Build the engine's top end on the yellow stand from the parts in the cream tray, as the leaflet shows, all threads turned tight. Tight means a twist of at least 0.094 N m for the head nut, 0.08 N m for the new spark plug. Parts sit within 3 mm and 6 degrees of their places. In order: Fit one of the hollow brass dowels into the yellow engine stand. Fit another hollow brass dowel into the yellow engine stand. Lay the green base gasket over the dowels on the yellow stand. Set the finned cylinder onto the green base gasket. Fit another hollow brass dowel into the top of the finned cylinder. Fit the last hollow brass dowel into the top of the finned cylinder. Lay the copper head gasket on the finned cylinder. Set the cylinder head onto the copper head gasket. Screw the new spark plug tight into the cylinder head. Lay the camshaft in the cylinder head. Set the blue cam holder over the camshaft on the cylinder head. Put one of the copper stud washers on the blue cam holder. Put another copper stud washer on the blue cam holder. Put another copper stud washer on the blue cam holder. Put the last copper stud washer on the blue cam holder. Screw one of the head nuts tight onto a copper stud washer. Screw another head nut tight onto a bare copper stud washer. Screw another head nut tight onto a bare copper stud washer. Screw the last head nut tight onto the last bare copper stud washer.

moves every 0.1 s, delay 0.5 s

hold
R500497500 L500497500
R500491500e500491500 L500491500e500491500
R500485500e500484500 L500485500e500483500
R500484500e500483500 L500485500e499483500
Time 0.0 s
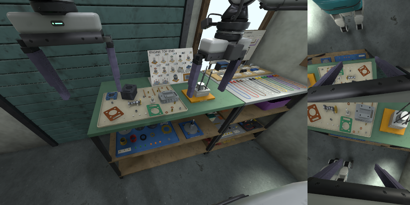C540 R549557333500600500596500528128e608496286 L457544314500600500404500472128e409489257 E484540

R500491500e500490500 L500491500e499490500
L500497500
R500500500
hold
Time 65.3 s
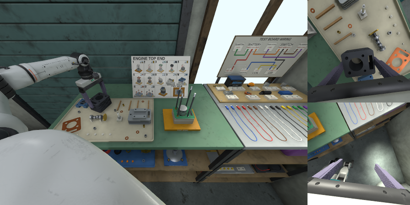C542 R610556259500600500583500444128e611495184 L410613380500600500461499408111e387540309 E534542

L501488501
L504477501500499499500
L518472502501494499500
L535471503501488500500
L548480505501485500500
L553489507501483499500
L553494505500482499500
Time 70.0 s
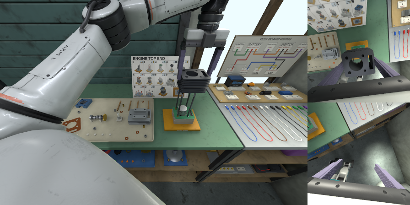C542 R610556259500600500583500444128e611495183 L542556352500600500600500500111e474508326 E534542

L500508501
L500509501500499500500
L499505500
hold
L499496499501500500500
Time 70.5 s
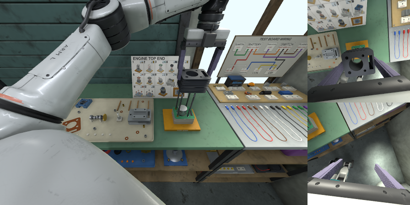C542 R610556259500600500583500444128e611495183 L542556351500600500600500500111e474508326 E534542

hold
hold
L499505499
L500518499
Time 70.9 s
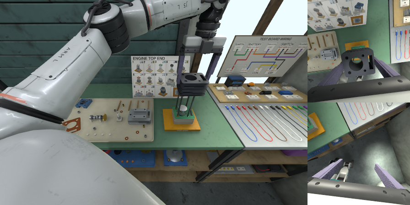C542 R610556259500600500583500444128e611495183 L542561352500600500600500501111e473510328 E534542

L499530499
L499534500
L500534499
L500530499
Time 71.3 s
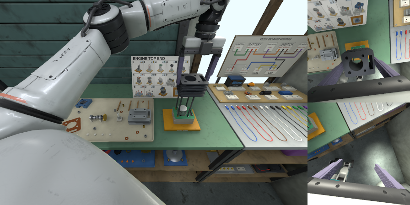C542 R610556259500600500583500444128e611495183 L542562352500600500600500501111e472510328 E534542

L499523499e498509503
L499517499e499507502
L500516499e500509502
L500518500e500507501
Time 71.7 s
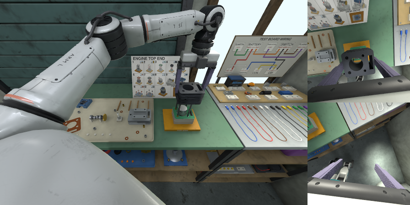C542 R610556259500600500583500444128e611495183 L542576352500600500600500501111e470517331 E534542

L500513500e501506501
L500506500e501505501
L500499499
hold
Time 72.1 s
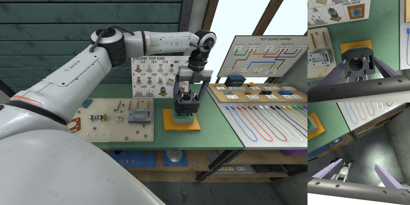C542 R610556259500600500583500444128e611495183 L542589352500600500600500501111e469522333 E534542

hold
hold
hold
hold
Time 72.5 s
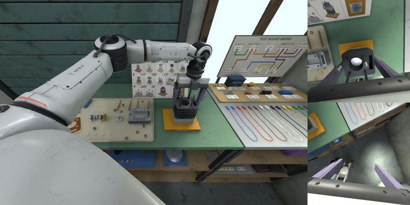C542 R610556259500600500583500444128e611495183 L542597352500600500600500501111e469526334 E534542

L500493500
hold
hold
L500498500
L500501499
L500501499
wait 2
